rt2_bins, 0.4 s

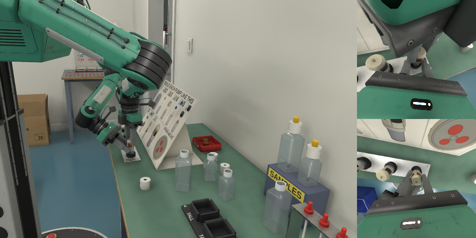R 340 83 857, 0 -1 -100, 60 -80 1, 30. L 330 85 824, 81 -12 -58, -15 -99 0, 27. Base. Camera 480 -916 1280, 4 95 -31, 100 -4 3

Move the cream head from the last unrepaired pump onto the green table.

0 128 128 132 128 128 128 255 128 128 129 128 128 128 255 128 128 128
